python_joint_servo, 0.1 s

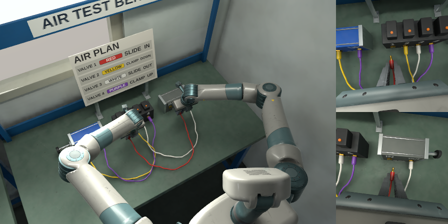R joints 79 40 -94 94 -114 72 -117, 702 -242 938, 27 -2 -96, -6 -100 0, 14. L joints 88 19 -108 89 -109 68 -100, 700 70 936, 27 3 -96, 8 -100 0, 14. Torso joints 810. Base. Camera -8 328 2235, 47 -33 -82, -50 -86 5
right.servo_j([1.376, 0.698, -1.638, 1.647, -1.993, 1.256, -2.050])
right.gripper.move(0.014)
left.servo_j([1.529, 0.335, -1.887, 1.545, -1.899, 1.181, -1.737])
left.gripper.move(0.014)
torso.move(0.810)
base.move(0.000, 0.000, 0.000)

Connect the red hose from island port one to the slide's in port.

right.servo_j([1.355, 0.668, -1.643, 1.577, -1.991, 1.202, -2.147])
right.gripper.move(0.000)
left.servo_j([1.503, 0.319, -1.892, 1.476, -1.900, 1.134, -1.839])
left.gripper.move(0.000)
